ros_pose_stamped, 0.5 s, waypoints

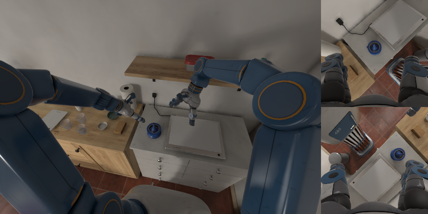R 467 -15 426, -27 28 -92, 75 67 -2, 115, tips 0 -72 116, 15 70 117, -15 70 117. L 475 239 363, 48 -37 -80, -65 -76 -4, 115, tips 0 72 116, 15 -71 117, -15 -71 117. Camera 59 15 872, 68 13 -72, 19 -98 0
right_pose: {position: {x: 0.4672, y: -0.0155, z: 0.4257}, orientation: {x: -0.402, y: -0.894, z: -0.072, w: 0.184}}
right_gripper: {position: 0.1146}
right_thumb: {thumb_x: 0.0000, thumb_y: -0.0717, thumb_z: 0.1157}
right_index: {index_x: 0.0153, index_y: 0.0705, index_z: 0.1174}
right_middle: {middle_x: -0.0153, middle_y: 0.0705, middle_z: 0.1174}
left_pose: {position: {x: 0.4755, y: 0.2388, z: 0.3625}, orientation: {x: 0.887, y: -0.334, z: 0.305, w: 0.094}}
left_gripper: {position: 0.1146}
left_thumb: {thumb_x: 0.0000, thumb_y: 0.0720, thumb_z: 0.1156}
left_index: {index_x: 0.0152, index_y: -0.0706, index_z: 0.1173}
left_middle: {middle_x: -0.0152, middle_y: -0.0706, middle_z: 0.1173}

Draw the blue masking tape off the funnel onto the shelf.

right_pose: {position: {x: 0.5340, y: 0.0625, z: 0.2576}, orientation: {x: -0.577, y: -0.759, z: -0.179, w: 0.243}}
right_thumb: {thumb_x: 0.0000, thumb_y: -0.0716, thumb_z: 0.1158}
right_index: {index_x: 0.0153, index_y: 0.0704, index_z: 0.1174}
left_pose: {position: {x: 0.5277, y: 0.2490, z: 0.1746}, orientation: {x: 0.741, y: -0.461, z: 0.437, w: 0.216}}
